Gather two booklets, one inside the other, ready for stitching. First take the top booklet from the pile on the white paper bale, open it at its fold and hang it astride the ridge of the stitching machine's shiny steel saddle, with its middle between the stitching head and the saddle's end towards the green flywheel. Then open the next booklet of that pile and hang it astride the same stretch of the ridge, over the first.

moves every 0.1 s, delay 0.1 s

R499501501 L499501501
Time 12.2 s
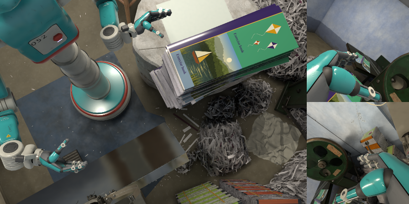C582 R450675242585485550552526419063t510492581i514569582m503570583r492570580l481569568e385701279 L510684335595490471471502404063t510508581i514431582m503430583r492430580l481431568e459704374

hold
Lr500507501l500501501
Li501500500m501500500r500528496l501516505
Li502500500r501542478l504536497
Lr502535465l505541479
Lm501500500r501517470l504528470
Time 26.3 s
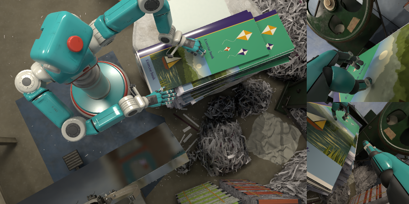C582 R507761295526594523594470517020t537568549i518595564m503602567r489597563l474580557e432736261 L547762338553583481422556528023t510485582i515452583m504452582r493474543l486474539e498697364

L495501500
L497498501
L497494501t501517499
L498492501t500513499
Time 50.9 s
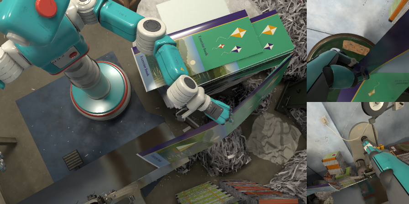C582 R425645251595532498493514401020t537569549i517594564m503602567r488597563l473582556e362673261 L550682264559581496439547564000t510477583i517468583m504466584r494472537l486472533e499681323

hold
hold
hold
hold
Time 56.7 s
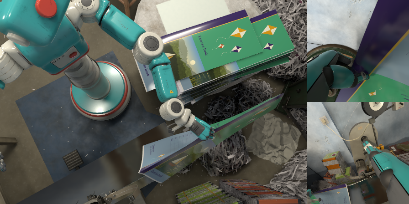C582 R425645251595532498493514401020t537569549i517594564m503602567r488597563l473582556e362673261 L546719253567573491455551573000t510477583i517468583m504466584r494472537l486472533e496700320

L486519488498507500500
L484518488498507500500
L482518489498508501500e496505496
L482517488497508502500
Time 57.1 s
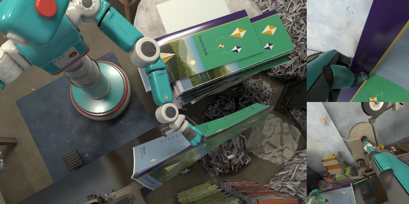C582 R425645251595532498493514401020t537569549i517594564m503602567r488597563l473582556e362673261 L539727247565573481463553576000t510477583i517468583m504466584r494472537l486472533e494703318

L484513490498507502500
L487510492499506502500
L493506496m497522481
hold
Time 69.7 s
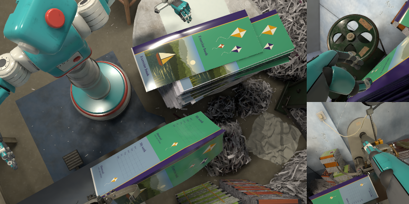C582 R425658251595532498493514401020t537569549i517595564m503602567r488597563l473582556e366687257 L536757373556559442459581543024t510486582i515452582m504452582r494474543l486474539e465728394

R499504501e508505496 Le499503503
L499501501
hold
hold
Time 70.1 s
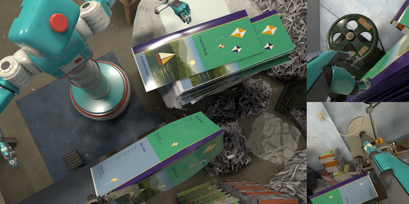C582 R425660251595532498493514401020t537569549i517594564m503602567r488597563l473582556e369691255 L536759373556559442459581543024t510486582i515452582m504452582r494474543l486474539e465731395

L500503500499499500500
L501511498499496500500
L503519495500493500500
R499501500 L505519492500494499500
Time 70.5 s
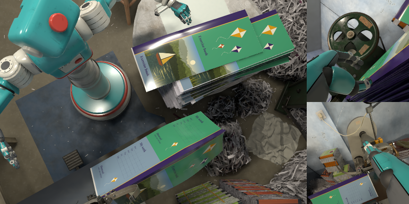C582 R425660251595532498493514401020t537569549i517594564m503602567r488597563l473582556e369691255 L537763372559559444457581540024t510486582i515452582m504452582r494474543l486474539e465734393

L507515490500497499500
L510509489
L511504488
L510501488
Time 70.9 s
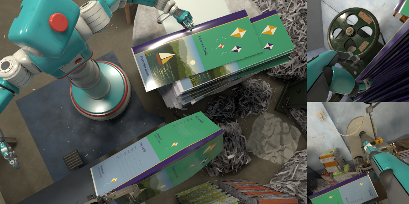C582 R425660251595532498493514401020t537569549i517594564m503602567r488597563l473582556e369691255 L541767367561558446457581539024t510486582i515452582m504452582r494474543l486474539e468737389

L508500491
L505500495
hold
hold
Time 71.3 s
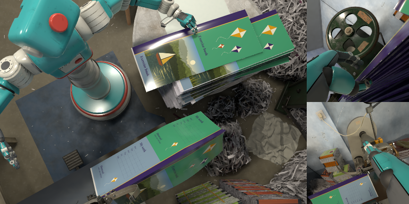C582 R425660251595532498493514401020t537569549i517594564m503602567r488597563l473582556e369691255 L543766364561558446456581539024t510486582i515452582m504452582r494474543l486474539e470738388

Lt500496500i500504500m500504500
hold
Lm500504500
Lt500496500i500504500m500505500
Li500504500
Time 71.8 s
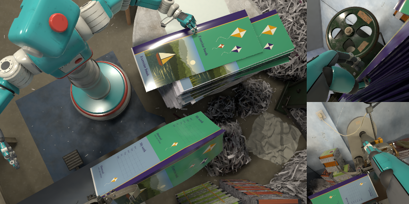C582 R425660251595532498493514401020t537569549i517594564m503602567r488597563l473582556e369691255 L543766364561558446456581539016t510482582i515456582m504457582r494474543l486474539e470738388

Lt500497500m500504500
Lt500497500i500504500m500505500
Lt500496500i500504500
Lt500496500i500504500m500505500
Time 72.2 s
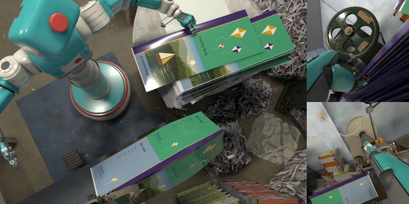C582 R425660251595532498493514401020t537569549i517594564m503602567r488597563l473582556e369691255 L543766364561558446456581539008t510479582i516461583m504461583r494474543l486474539e470738388

Lt500495500i500504500m500506499
Lt500495500i500505500m500507499
Lt500498500i500506500m500508499
Lt500499499i500507499m499504498
Li499508498m499503498
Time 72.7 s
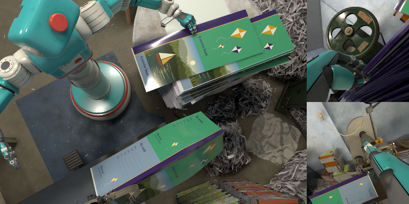C582 R425660251595532498493514401020t537569549i517594564m503602567r488597563l473582556e369691255 L543766364561558446457581539007t510480583i517463584m505463585r494474543l486474539e470738388

Lt500493499m499506498
Lt502476491i496511495m499514493r500500499
Lt505462478i493518490m498520487r500500498l500500498
Lt508458465i491523485m497525480
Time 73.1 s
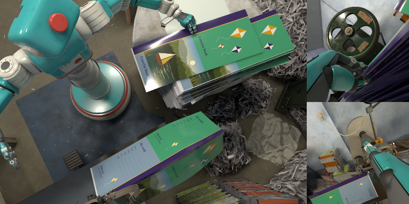C582 R425660251595532498493514401020t537569549i517594564m503602567r488597563l473582556e369691255 L543766364561558446457581538005t510480583i518465583m504464584r494474543l486474539e470738388

Lt508460466r500500498l501500498
Lt508462467r500500498l501500498
L500501500
L500501500501499501500r500500498
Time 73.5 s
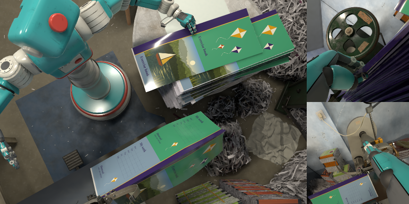C582 R425660251595532498493514401020t537569549i517594564m503602567r488597563l473582556e369691255 L543766364561558446457582538001t510475582i517465584m504464585r494474540l487474536e470738388

Ll500500498
L500501501r500500498
hold
Lr500499499l500499499
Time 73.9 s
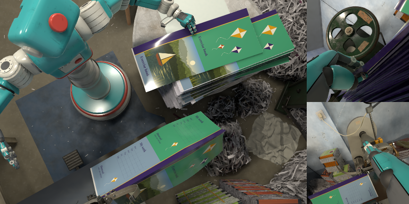C582 R425660251595532498493514401020t537569549i517594564m503602567r488597563l473582556e369691255 L543766364561558446456581539001t510475581i517465584m504464585r494474539l486474535e470738388

Ll500499500
hold
Ll500499500
L500501500r499499499
R499496501e502495499 L500496500500500500500e501493502
R499487501e503487499 L500488500e501484503
R499479501e503480500 L500480500i491524485e500477504
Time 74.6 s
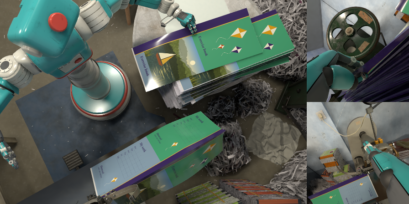C582 R425657251595532498493514401020t537569549i517594564m503602567r488597563l473582556e370688255 L543763364561558446457582538001t510475581i517465584m504464585r493472537l486473534e470735389

R498476501e504477500 L499476501e499475505
R498476501e504477500 L499476501e499474505
R499480500e502479501 L499479500e500476504
R500486500e498484501 L499485500e502480501
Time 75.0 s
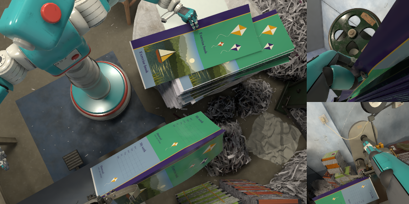C582 R425646251595532498493514401020t537569549i517594564m503602567r488597563l473582556e371679255 L543753364561558446456581538000t510474581i517465584m504464585r493472537l486473534e470724391

Re496491501 Le502487498
R499500500
hold
L500500501500500501500
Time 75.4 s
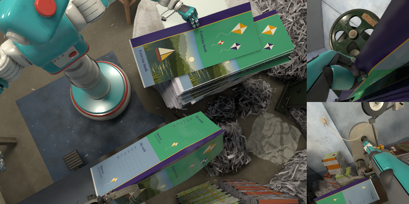C582 R425645251595532498493514401020t537569549i517594564m503602567r488597563l473582556e370677255 L543751364561558446456581538000t510474581i517465584m504464585r493472537l486473534e471721390

hold
L499500500
hold
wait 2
Le504491505
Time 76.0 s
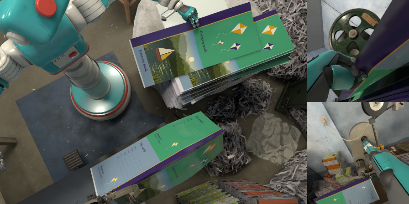C582 R425645251595532498493514401020t537569549i517594564m503602567r488597563l473582556e370677255 L543751364561559446456581538000t510474581i517465584m504464585r493472537l486473534e470721390

Le509486507
R499501500 Le510485506
Le511484505
Le512484504
